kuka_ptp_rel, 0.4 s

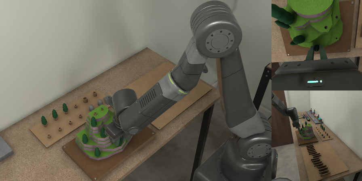R joints -49 32 108 -16 34 61, 413 256 66, 20 0 -98, 0 -100 0, 18. Torso joints 467. Base. Camera -143 697 972, 53 -50 -68, -69 -72 -1

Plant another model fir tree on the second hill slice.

PTP_REL {A1 0.03, A2 -0.44, A3 -0.11, A4 0.22, A5 0.52, A6 -0.30}
GRIP(15.5)
